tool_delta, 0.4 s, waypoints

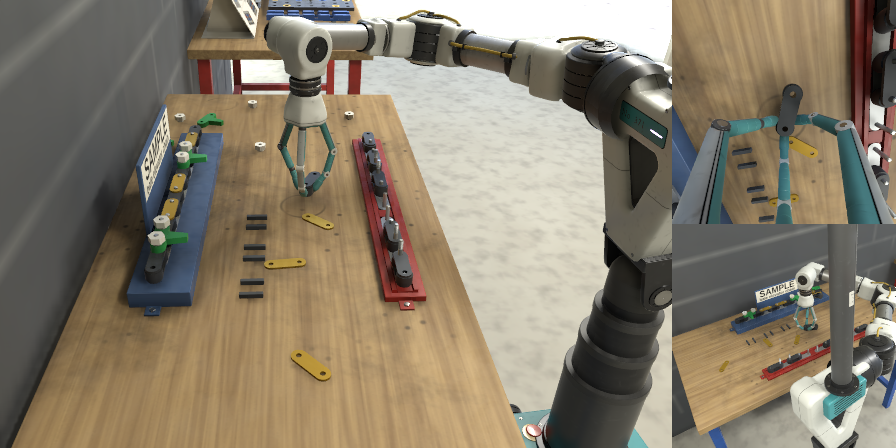R -46 625 1133, 0 100 0, 80 0 -60, 22, tips 0 -16 199, 16 10 199, -15 9 199. Base. Camera 666, 1 53 85, 100 -3 0

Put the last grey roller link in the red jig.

R530644456500500462485t500519493i476485489m523486490
